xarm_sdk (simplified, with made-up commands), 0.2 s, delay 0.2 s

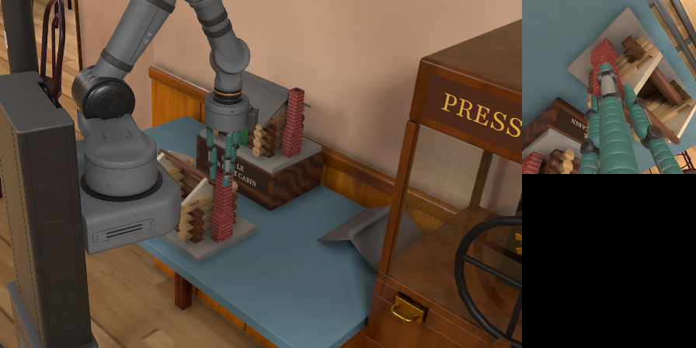R 361 145 198, 0 1 -100, -96 -26 0, 34. Base. Camera -308 -1050 997, 47 73 -50, 86 -51 7
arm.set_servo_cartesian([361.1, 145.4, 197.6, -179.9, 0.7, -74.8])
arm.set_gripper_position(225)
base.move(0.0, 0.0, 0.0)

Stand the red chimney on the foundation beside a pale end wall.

arm.set_servo_cartesian([361.2, 145.4, 197.7, -179.9, 0.7, -74.8])
arm.set_gripper_position(326)
base.move(-0.1, 0.1, 0.0)
